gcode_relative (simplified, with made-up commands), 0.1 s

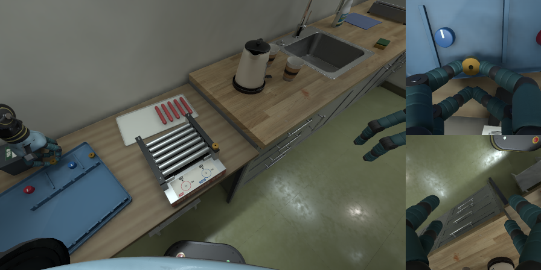R 337 -347 1053, 0 -1 -100, -7 100 -1, 82, tips 19 -48 131, 19 50 131, -19 50 131, -19 -50 131. L 384 575 786, 0 0 -100, -71 70 0, 14, tips 19 12 129, 19 -18 130, -19 -6 127, -19 4 127. Base. Camera 124 7 1346, 59 5 -81, 8 -100 0

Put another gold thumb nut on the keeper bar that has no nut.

T1 G91 G1 X5.6 Y21.6 Z-10.1 A0.1 B0.0 C8.8 S59.6
T1 M100 (thumb) 0.0 4.2 -0.2
T1 M100 (index) 0.0 -3.4 -0.2
T1 M100 (middle) 0.0 -3.4 -0.2
T1 M100 (ring) 0.0 3.4 -0.2
T2 G91 G1 X5.6 Y-20.6 Z10.8 A-0.2 B0.0 C-1.7 S0.3
